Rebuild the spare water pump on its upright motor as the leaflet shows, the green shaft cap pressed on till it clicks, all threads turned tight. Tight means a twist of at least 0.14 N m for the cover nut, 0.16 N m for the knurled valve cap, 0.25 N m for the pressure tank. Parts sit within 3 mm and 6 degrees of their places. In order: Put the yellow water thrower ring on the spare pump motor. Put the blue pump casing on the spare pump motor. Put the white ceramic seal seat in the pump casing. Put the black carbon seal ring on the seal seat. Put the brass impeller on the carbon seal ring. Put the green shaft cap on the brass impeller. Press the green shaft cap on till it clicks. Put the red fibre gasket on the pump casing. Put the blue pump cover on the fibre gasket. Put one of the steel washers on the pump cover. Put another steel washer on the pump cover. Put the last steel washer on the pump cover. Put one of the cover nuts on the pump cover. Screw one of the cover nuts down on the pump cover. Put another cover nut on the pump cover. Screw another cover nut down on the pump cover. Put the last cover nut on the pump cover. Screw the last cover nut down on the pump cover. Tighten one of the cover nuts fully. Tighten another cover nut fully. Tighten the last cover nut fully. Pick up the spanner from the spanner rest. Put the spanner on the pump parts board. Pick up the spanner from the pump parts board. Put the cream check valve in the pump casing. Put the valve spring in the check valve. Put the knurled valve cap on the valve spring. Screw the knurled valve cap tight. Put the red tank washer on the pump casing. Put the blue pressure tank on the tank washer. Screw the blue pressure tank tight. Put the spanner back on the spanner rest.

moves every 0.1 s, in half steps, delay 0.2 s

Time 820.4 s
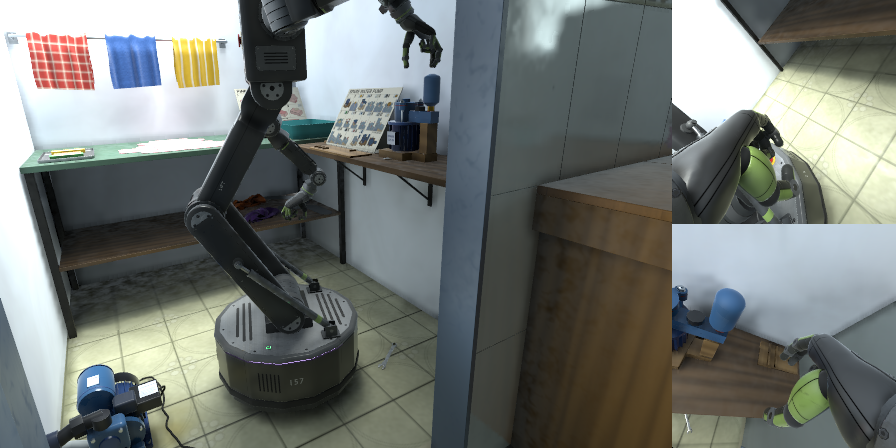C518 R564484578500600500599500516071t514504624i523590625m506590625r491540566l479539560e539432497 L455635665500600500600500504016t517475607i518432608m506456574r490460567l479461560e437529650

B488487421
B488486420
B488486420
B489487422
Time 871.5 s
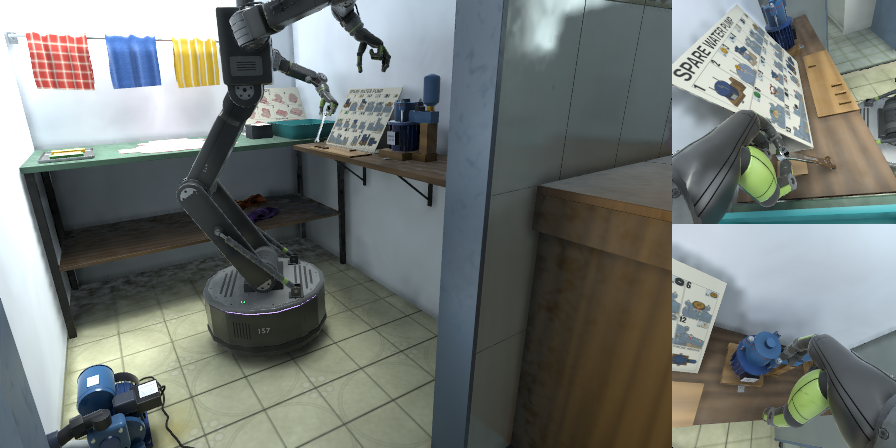C518 R533484648500600500599500512071t514504624i523590625m506590625r491540566l479539560e504432568 L487535790480596479427500568006t517468607i518440607m507455563r490457556l478458551e422464783

L516518518512498489500
L516520515513502488500
L519522512513508488500
L521522508515510487500t501496497i501505498
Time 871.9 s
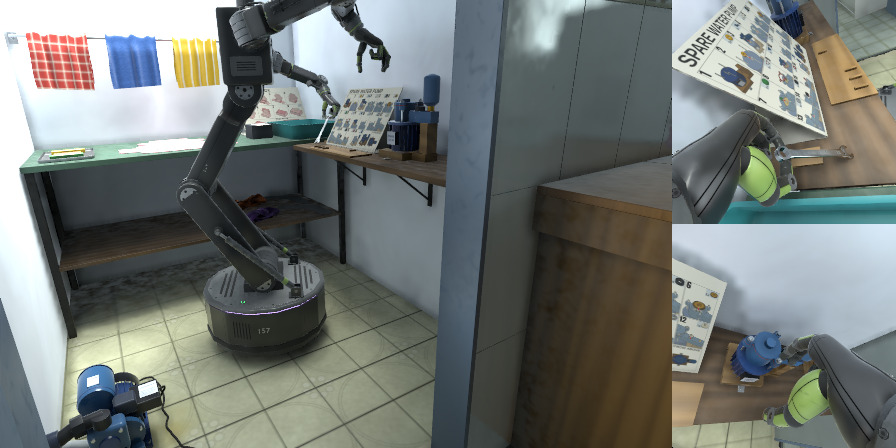C518 R533483648500600500599500512071t514504624i523590625m506590625r491540566l479539560e504432568 L491540795487598486426500567006t517468607i518440607m507455563r490457556l478458551e423467782

L522522507515510487500
L521522503513512488500
L521522500512512487500
L521524497512514487500
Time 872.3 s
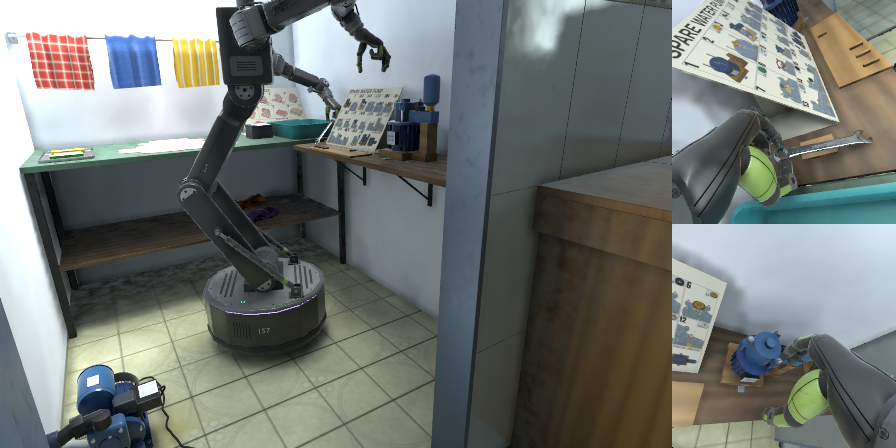C518 R533483648500600500599500512071t514504624i523590625m506590625r491540566l479539560e504432568 L496545798496600496431500572006t518468606i518439608m507455563r490457556l478458551e426471781

L520524495511514488500
L520524493509512489500
L517526495509510489500
L514526495509510489500t499497498
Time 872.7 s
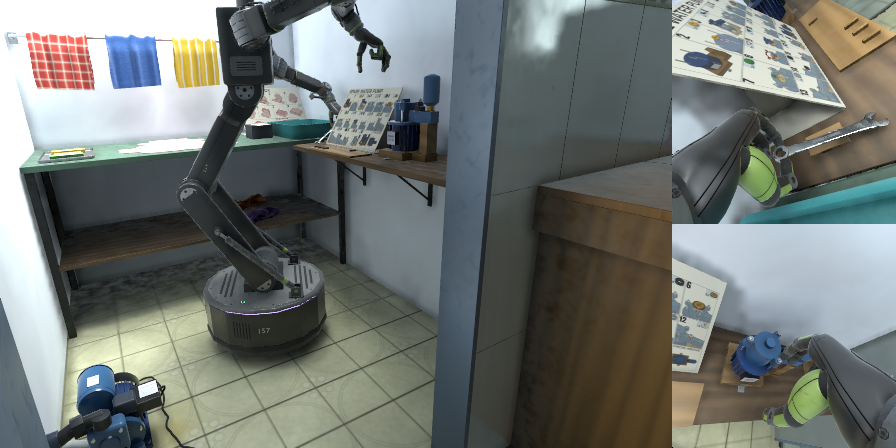C518 R533483648500600500599500512071t514504624i523590625m506590625r491540566l479539560e504432568 L502551798505600504438500579006t518468606i518439608m507455563r490457556l478458551e429475780

L513526494508510491500
L512524492505510493500
L509520492503508495500
L507518493503506495500
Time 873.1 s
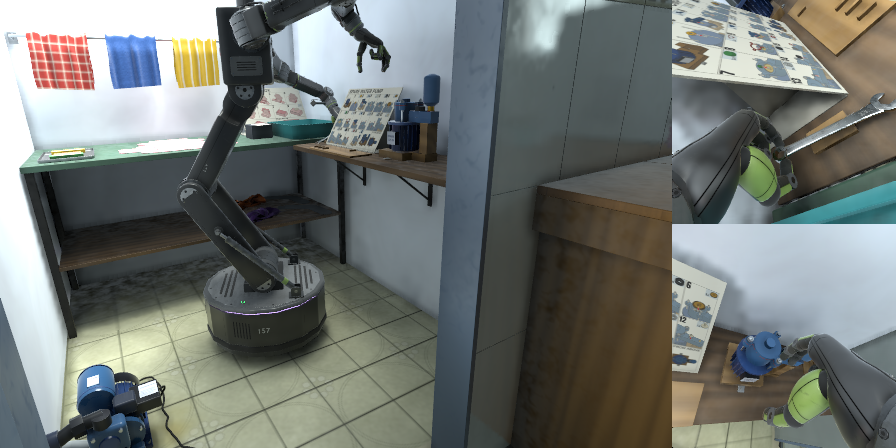C518 R533483648500600500599500512071t514504624i523590625m506590625r491540566l479539560e504432568 L505557797512599509444500583006t518468606i518439608m507455563r490457556l478458551e432480778

L506516495503504495500
L502510496
hold
hold
